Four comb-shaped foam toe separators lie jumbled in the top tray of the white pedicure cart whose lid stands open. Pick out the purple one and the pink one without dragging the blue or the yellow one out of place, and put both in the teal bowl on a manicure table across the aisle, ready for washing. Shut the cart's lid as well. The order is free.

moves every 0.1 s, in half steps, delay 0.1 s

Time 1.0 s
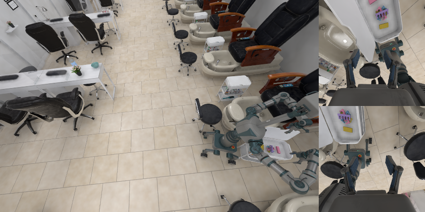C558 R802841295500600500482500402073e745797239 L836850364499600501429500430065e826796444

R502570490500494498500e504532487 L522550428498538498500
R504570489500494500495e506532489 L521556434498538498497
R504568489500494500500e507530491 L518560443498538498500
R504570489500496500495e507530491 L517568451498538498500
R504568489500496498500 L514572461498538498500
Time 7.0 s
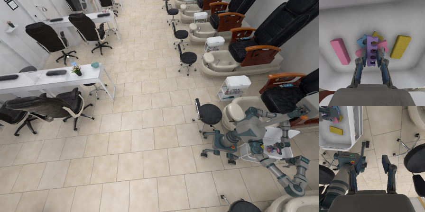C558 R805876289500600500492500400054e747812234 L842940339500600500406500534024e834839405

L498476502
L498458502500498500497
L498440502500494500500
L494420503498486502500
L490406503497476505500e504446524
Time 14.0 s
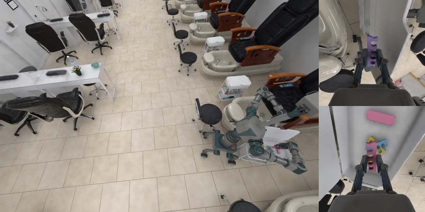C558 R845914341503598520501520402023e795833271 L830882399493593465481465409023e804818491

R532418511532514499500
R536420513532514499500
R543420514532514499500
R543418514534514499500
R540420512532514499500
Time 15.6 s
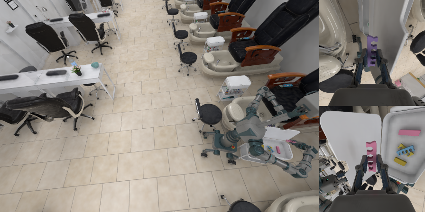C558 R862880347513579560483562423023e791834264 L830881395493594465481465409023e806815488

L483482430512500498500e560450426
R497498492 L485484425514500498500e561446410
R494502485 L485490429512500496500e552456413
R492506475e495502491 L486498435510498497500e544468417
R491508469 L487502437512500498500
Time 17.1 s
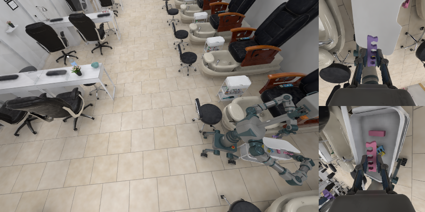C558 R855905315511585552483553417023e778842251 L823869359498599488480488403023e824792444

R490570463492500501500 L527440504504502499500e492486501
R492568471492500501500 L534444495508504499500e497486482
R493562477492500501500 L541448488510506499500e501488467
R494552485494500501500 L544454483510506499500e502488461
R495538491 L546456481510504497500e505494455
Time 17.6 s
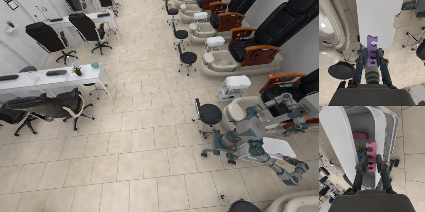C558 R853923307510588547482548414023e777849251 L833855357498600494476494403023e823788440

R497524494 L543458479508504497500e505496455
R497516494 L536468483506504497500
R497512494 L527476488506504497500
R497508494 L512486496
R497506496
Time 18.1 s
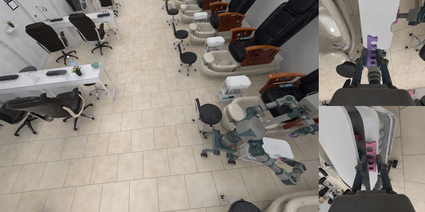C558 R853929305510588546482547414023e777853252 L841848353500600500473500404023e823786432

R498504498
R498502498
R498500498
R497498496
R497498490
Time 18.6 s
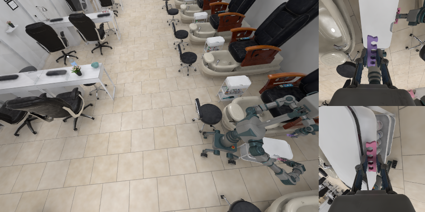C558 R853931304510588546482547414023e777853252 L841848353500600500473500404023e823786432

R496496486
R493488477
R489474469
R479450457496502501500
R466430450494502501500
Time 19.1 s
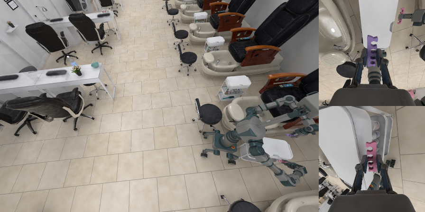C558 R850926296510589545481546413023e772850247 L841848353500600500473500404023e823786432

R453416467490500501500e464444461
R442412490486500504500e467438469
R438408505485502506500e470440474
R437408509483502507500
R435408510483502507500 L500498502
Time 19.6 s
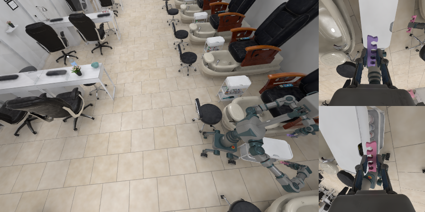C558 R836903292508594534479535409023e761834237 L841848353500600500473500404023e823786432

R436410507484500504500
R436408507484500504500
R437408509483502507500e481452495
R437408509483502507500e484450498
R437410509485500506500e484452500
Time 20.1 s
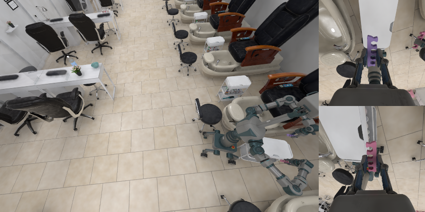C558 R819880294506598519476520405023e752822234 L841848353500600500473500404023e823786432

R436408507485500506500e486456502
R434410508483502507500
R437408509483502507500
R439412509485502506500
R449426508487500506500
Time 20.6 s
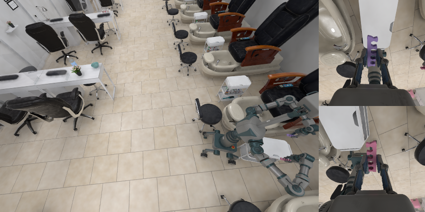C558 R802856296502600505474505404023e747810234 L841848353500600500473500404023e823786432

R462446506491500505500
R481470505494500503500
hold
hold
hold
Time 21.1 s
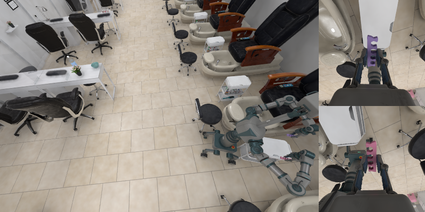C558 R797849296500600500474500404023e746807235 L841848353500600500473500404023e823786432

hold
hold
R499496504 L499498504
R499496506 L499498506
hold
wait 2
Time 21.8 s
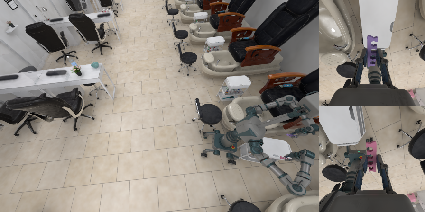C558 R797849297500600500474500403023e747807235 L842848353500600500473500404023e823786432

hold
B499498499
B498496496
B496493493
L496496499 B494489490
B493486487
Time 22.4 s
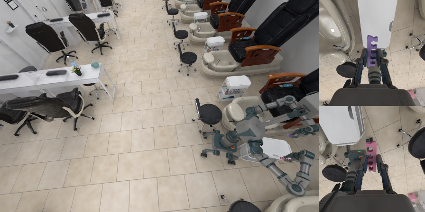C558 R795849294500600500472500404023e742807233 L840848350500600500472500404023e822786428

B491483484
B489481480
B488478478
B487475475
B485472472
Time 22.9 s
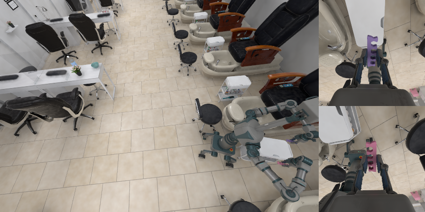C558 R780849281500600500466500406023e722807222 L829848333500600500465500406023e817786411

B483469470
B481466467
B479464464
B478462462
B477459459
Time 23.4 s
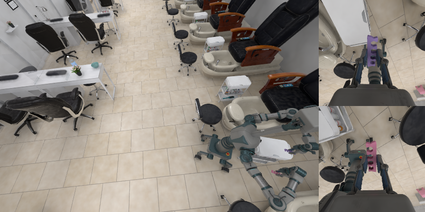C558 R754849259500600500454500411023e687807208 L809848305500600500454500411023e805786383

B476456457
B474454455
B472452452
B471450450
B470448448
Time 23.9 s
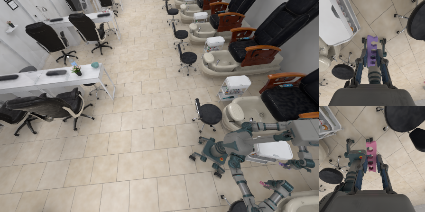C558 R713849235500600500440500420023e637807196 L775848272500600500440500420023e784786348

B469447447
B468445445
B467444443
B465442441
B465440440
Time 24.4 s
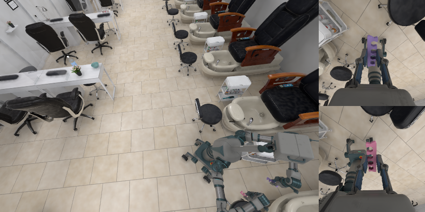C558 R659849216500600500425500434023e576807193 L727848239500600500424500434023e751786311

B464438439
B463437437
B462437436
B462436436
B462436435
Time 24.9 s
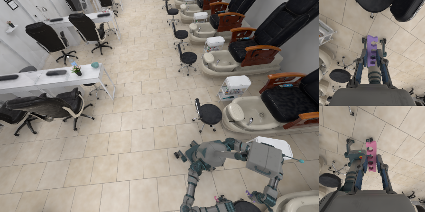C558 R593849208500600500412500453023e507807206 L665848215500600500411500454023e705786279

B461435434
B460434434
B460434434
B460434433
B460433433
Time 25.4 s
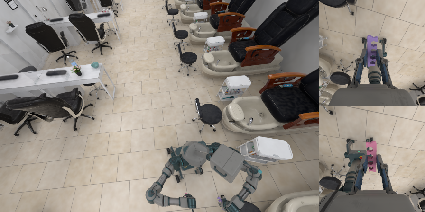C558 R525849217500600500403500477023e440807236 L596848206500600500403500477023e650786259

B461434433
B461434433
B460434433
B461434434
B461435434
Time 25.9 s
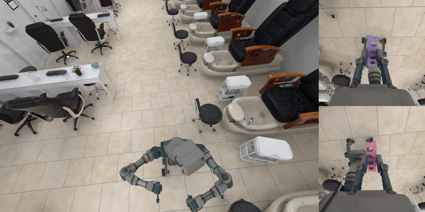C558 R460849243500600500400500501023e383807282 L526848214500600500400500502023e592786252

B462436435
B462437437
B463438438
B464439439
B465440440
